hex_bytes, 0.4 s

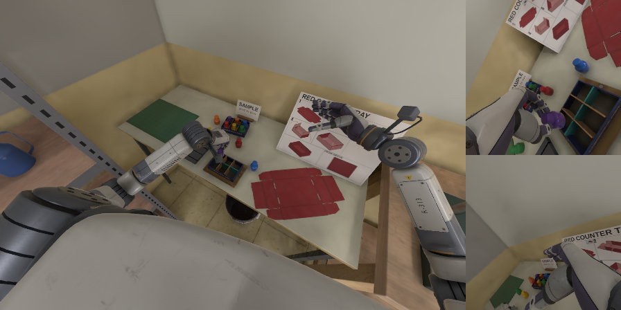R 259 328 388, -89 29 36, 36 -8 93, 96, tips 15 -12 123, 21 106 124, 4 106 125, -13 107 122, -28 104 102. L -62 563 440, -16 97 20, -76 0 -65, 16, tips 15 -31 124, 24 -62 125, 6 -62 125, -10 -43 56, -22 -41 51. Base. Camera 673, 0 81 58, 100 0 0

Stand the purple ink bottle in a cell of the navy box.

80080080080080080000080080080080080080080080080080080080080080080086580597980C7EB7DFFC4800800800800800800800800800800800800800800800800800800
